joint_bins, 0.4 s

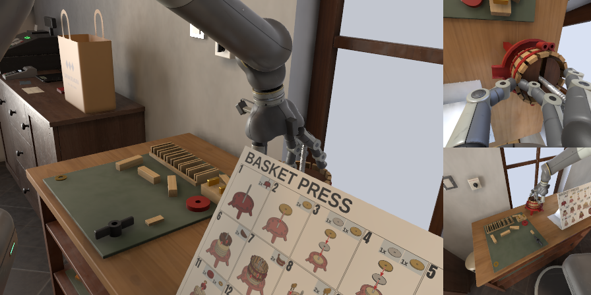R joints -6 28 14 94 -22 52 -10, 670 189 949, 24 8 -97, 91 32 25, 1, tips 0 -13 175, 30 100 175, 0 11 178, -30 95 176. Torso joints 671. Base. Camera 345 -508 1316, 25 89 -38, 97 -26 3

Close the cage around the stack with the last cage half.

128 125 128 125 127 135 125 0 128 128 128 128 128 128 128 128 128 128 128 128 128 128 128 128
